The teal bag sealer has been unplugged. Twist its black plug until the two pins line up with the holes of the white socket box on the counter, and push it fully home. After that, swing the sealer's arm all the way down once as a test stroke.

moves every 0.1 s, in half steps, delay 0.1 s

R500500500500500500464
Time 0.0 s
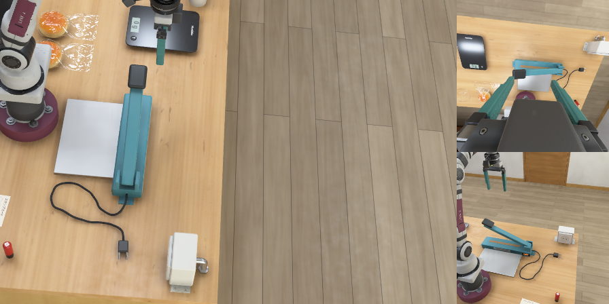C557 R500849546500600500496500400080

R498508491500504500500
R496518475500510500500
R491534453500520500500
R486550432500530500500
R485562414500538500500
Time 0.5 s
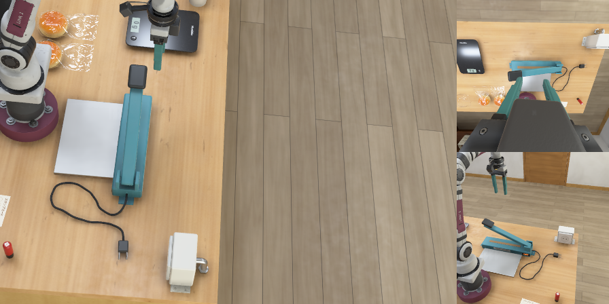C557 R498856537500600501482501402044

R483570406498540501500
R482574401498542501500
R481574400497544500500
R481572400497544500500
R481572400497542500500
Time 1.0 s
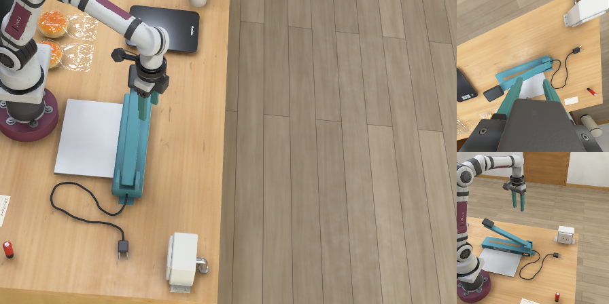C557 R494876511500600502446501416044

R481574400497542500500
R483574398497544500500
R484574400497544500500
R481574400496542501500
R482578404496544501500
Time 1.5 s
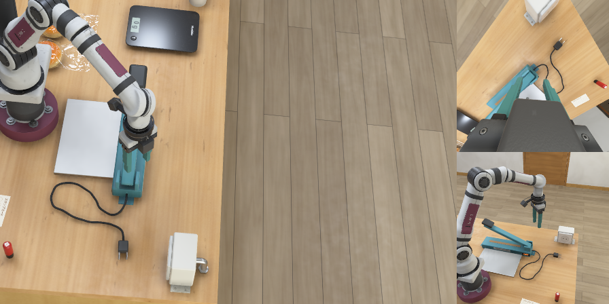C557 R489895485500600501418501443044

R484584410497544500500
R487594416497544500500
R488600425497542500500
R488600438497540500500
R491596451497536500500
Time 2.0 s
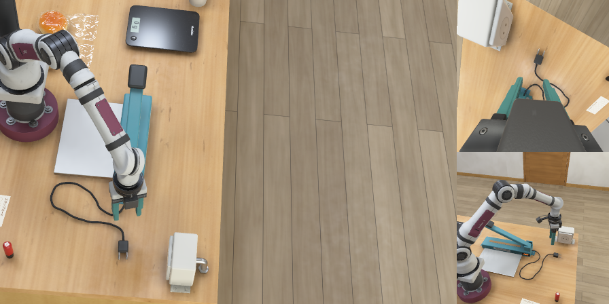C557 R485918466500600501403500475044

R495578465497528500500
R498556478497520500500
R498532488
R499512496497504500500
hold
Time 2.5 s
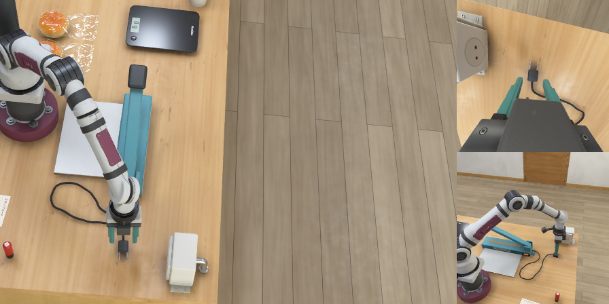C557 R484933459500600500400500494044

hold
R501502502
R501512502
R500524500
R500536500
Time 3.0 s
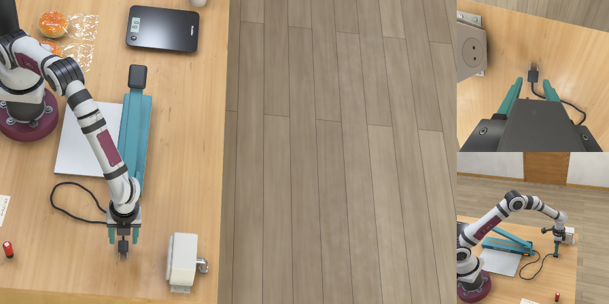C557 R484935459500600500400500495044

R500540500
R500534503500502500500
R500524500
R500514500
hold
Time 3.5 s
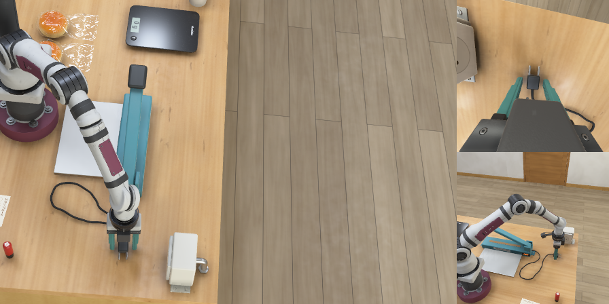C557 R484943459500600500400500496044

hold
hold
R500500500500500500460
R500500500500500500460
R500500500500500500460
R500500500500500500471
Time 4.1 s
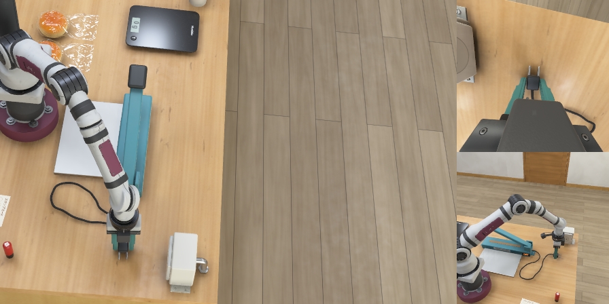C557 R484944459500600500400500496025

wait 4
R500482500
R502464499500496500500
R505456493499480498500
R511460488498462497500
R514474486496452495500
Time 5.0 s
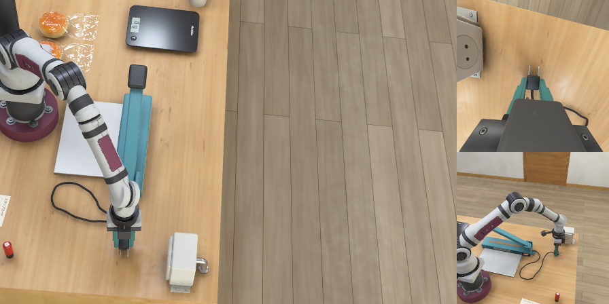C557 R485936458501600499401501486025

R516490485496446495500
R515496483496444495500
R515498483495442494500
R517498483493442495500
R517496483495444497500
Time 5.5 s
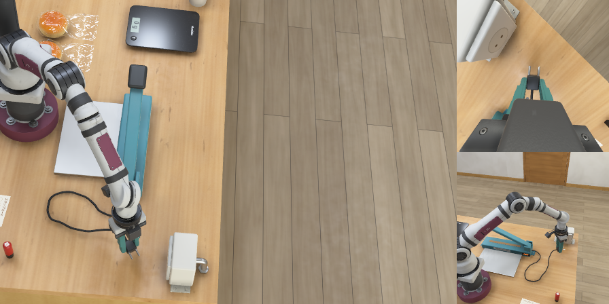C557 R488934455506600497417503444025

R516496485496444495500
R516496485495442494500
R516498485493442495500
R519498485493444495500
R524498488496448495500
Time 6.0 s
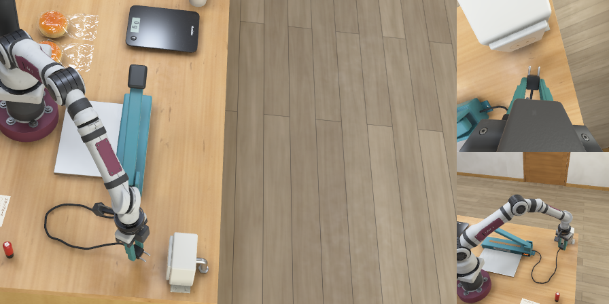C557 R493933451512599497457502410025

R529500492496452495500
R529502495496464495500
R526504497498476497500
R516502497499488498500
hold
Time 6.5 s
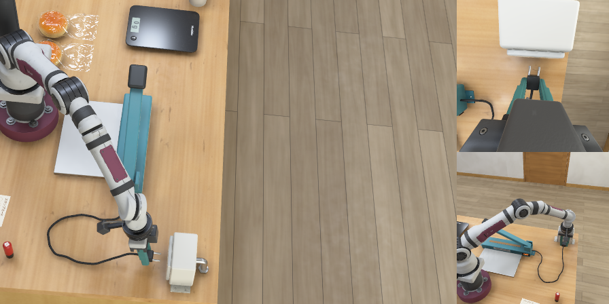C557 R500933449516599499494500400025

hold
hold
R503500500
R506500501
R510500500
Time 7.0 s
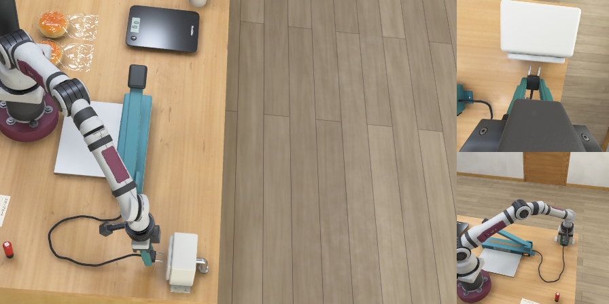C557 R501933448516599500495500400025

R512500498
R513500500
R513498500
R514498499
R514500499
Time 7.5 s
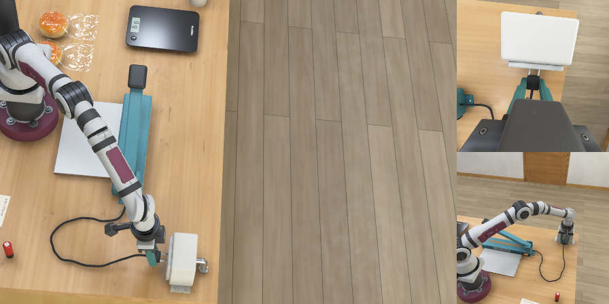C557 R504933448516599500495500400025

R516500500
R517500499
R517500499500498500500
R514500499
R516500500
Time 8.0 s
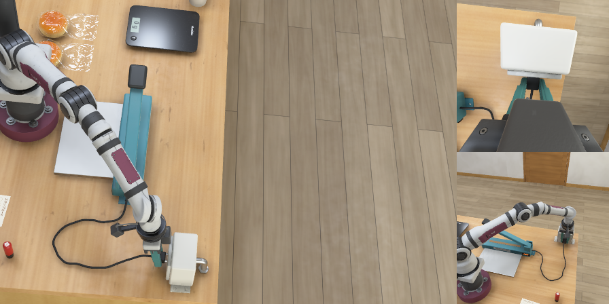C557 R507933448515599500496500400025

R517500499
R518500501
R517500499
hold
hold
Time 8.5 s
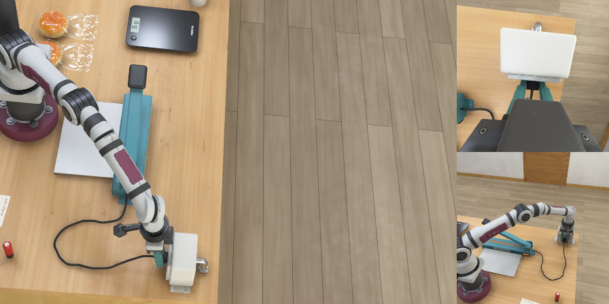C557 R508933448514599500496500400025

R508500501
R504500499
R502500499
R500500500
hold
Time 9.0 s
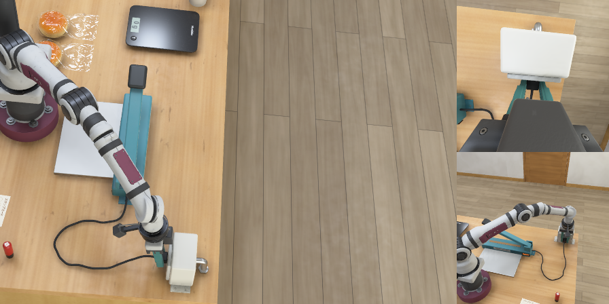C557 R508933448515599500496500400025

hold
R498500501500500500513
hold
hold
hold
hold
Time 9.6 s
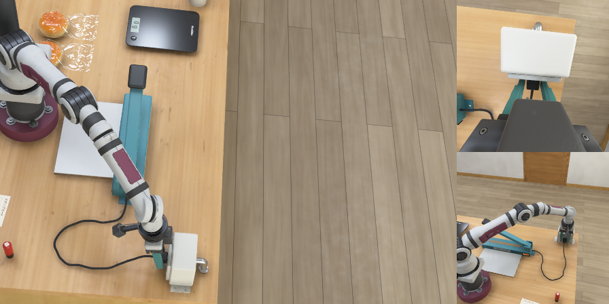C557 R508933448515599499496500400038

hold
R497480500
R493458501
R488430504
R484412515
R481412546501500504500
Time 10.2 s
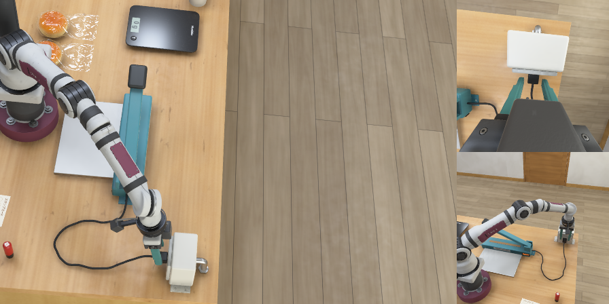C557 R506922449516599499496500400038

R478420579501500507500
R480432600501500507500
R479444609502500509500
R479450614503500510500
R479450614503500510500
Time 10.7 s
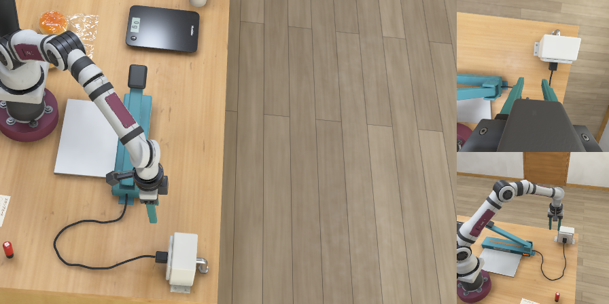C557 R501904472511599498496499400038

R479450614503500507500
R480454616503500507500
R480458619503500507500
R480462619503500507500
R478466620503500507500
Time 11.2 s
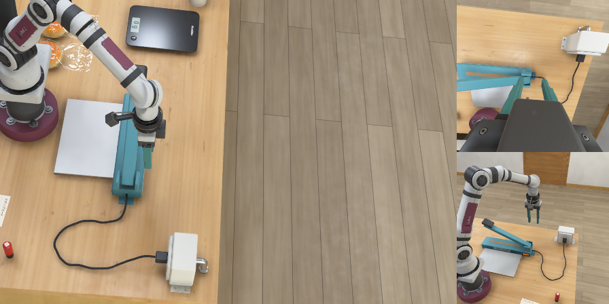C557 R496891502505600499495499400038

R479472622
R479476622504500505500
R479480624
R479486624502500503500
R481492623
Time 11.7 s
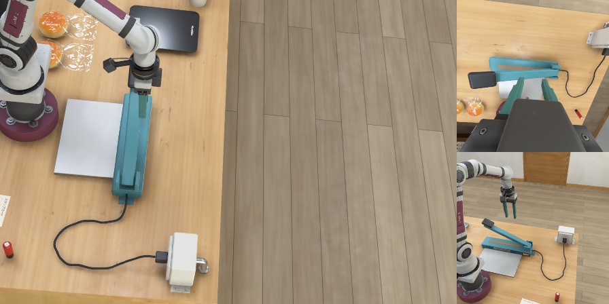C557 R490885534501600499495499400038

R483496613
R485498599504498502500
R488498574
R492500550
R496500527
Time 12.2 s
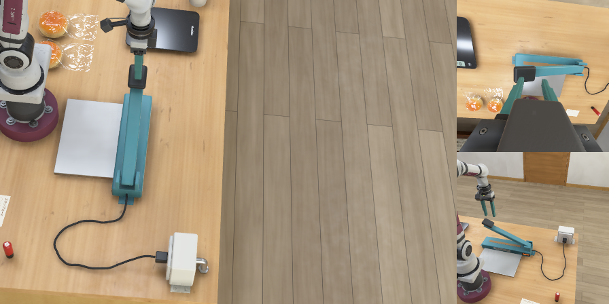C557 R486884559500600499496499400038

hold
hold
hold
R500508500500500500462
R500516500
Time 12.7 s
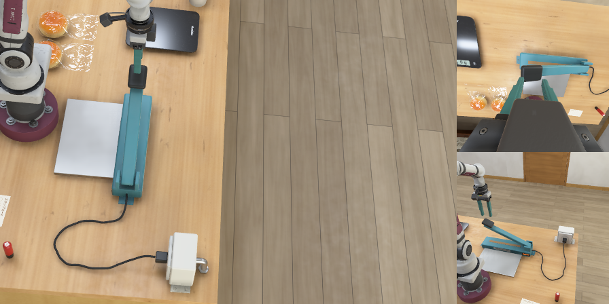C557 R486884561500600500496500400038

R500524500
R500530500
R500534500
R500534500
R500532503
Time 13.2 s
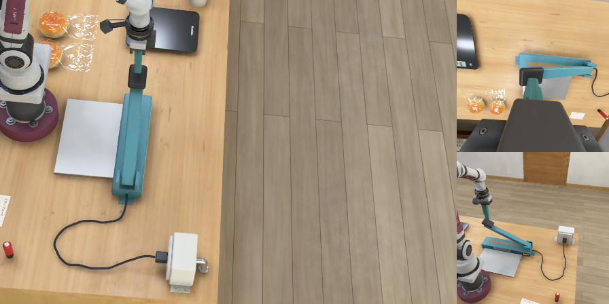C557 R486891561500600500496500400000

R501532507
R501540514
R501552520
R500562523500500500500
R500566523
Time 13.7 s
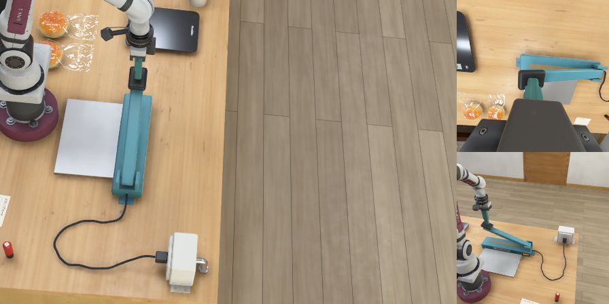C557 R486902565500600500496500400000

R499566518
R500564516
R500556513
R499548508
R499538506
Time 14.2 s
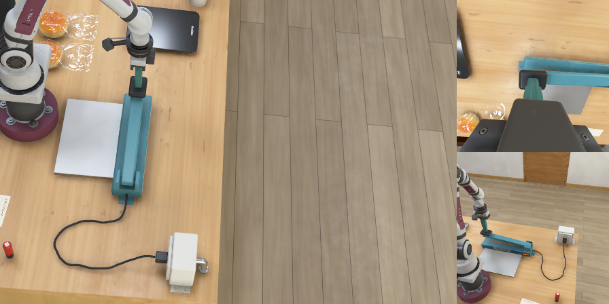C557 R487916569500600500496500400000

R500528503
R500522503
R498518501
R498516501
R498514501
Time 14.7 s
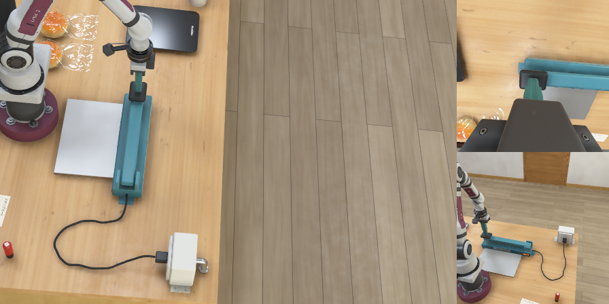C557 R487921570500600500496500400000

R498512501
R498512501
hold
hold
R499498498
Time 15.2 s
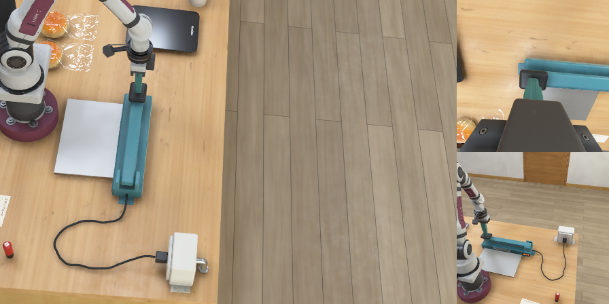C557 R487922570500600500496500400000

R499482498
R499462493
R498446488
R499436483
R498434478
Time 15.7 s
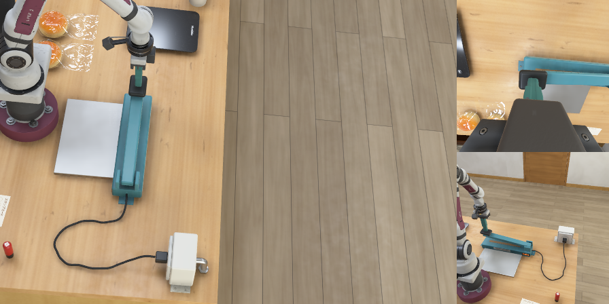C557 R486909567500600500496500400000

R498440476
R498448476
R498456476
R499462480
R500464487
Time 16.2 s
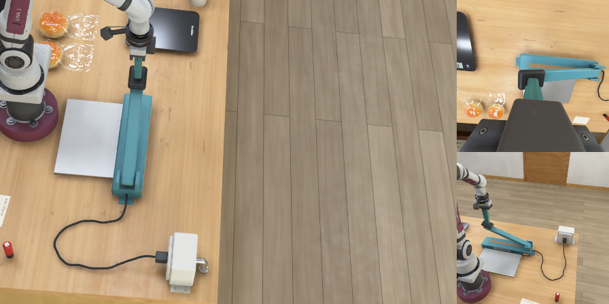C557 R486896562500600501496501400000

R500464497
R500476500
R500490500
hold
hold
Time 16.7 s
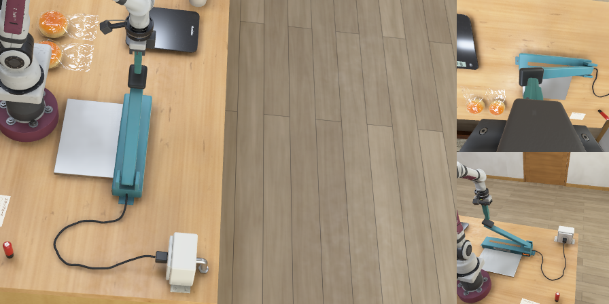C557 R486890561500600500496500400000

R494488499500500500540
R490474500500500500540
R484458500500500500540
R477448500500500500540
R476444502500500500540
R478448502500500503540
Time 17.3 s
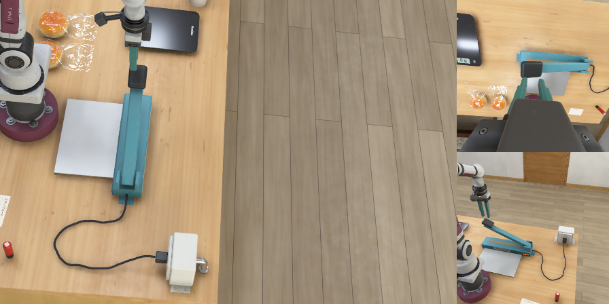C557 R483882561501600500496500400030

R483460501500500503535
R489474499
R494488499
hold
R500500500
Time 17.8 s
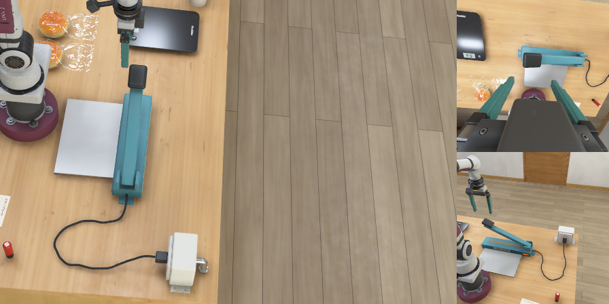C557 R479872561500600500496500400080

hold
hold
hold
hold
hold
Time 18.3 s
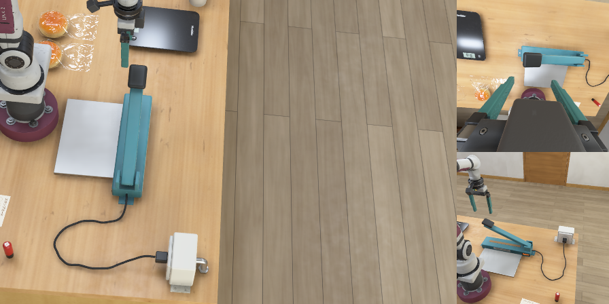C557 R479872561500600500496500400080

hold
hold
hold
hold
hold
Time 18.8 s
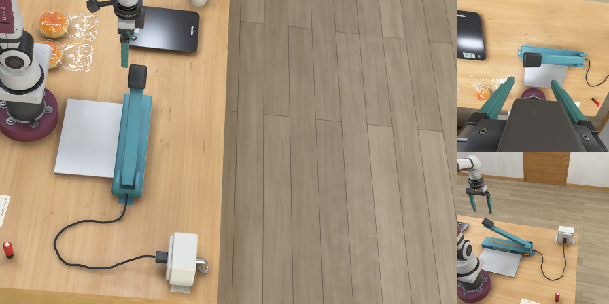C557 R479872561500600500496500400080

done
